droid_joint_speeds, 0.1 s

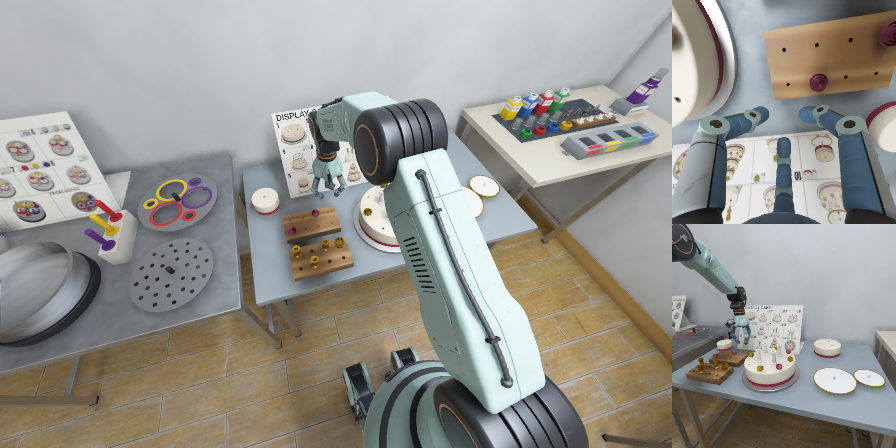R joints -6 49 66 -1 57 -47, 608 60 108, -1 -1 -100, 60 80 -1, 40, tips 0 -28 147, 24 14 147, -24 14 146. Torso joints 249. Base. Camera 43 191 746, 55 -15 -82, -27 -96 0

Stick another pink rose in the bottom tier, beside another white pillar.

[-0.23, -0.02, 0.26, -0.06, -0.24, 0.12, 0.72, 0.000, 0.000, 0.000, 0.000, 0.000, 0.000, 0.000, 0.000, 0.000, 0.000, 0.000, 0.000, 0.00]
